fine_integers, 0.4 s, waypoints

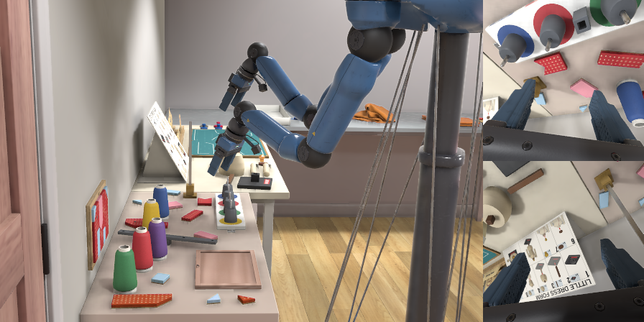R 642 -300 324, 48 -3 -88, 7 100 0, 94. L 587 -54 144, 43 -9 -90, 20 98 0, 72. Base. Camera -121 1815 646, 31 -92 -23, -95 -32 2
64209,-30006,32370,972,26424,-238,9400,58678,-5384,14362,2633,26790,-646,7220,0,0,0

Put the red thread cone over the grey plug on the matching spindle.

64209,-30022,32368,975,26420,-249,9400,58308,9957,15724,2658,27382,-515,7220,-5,4,2
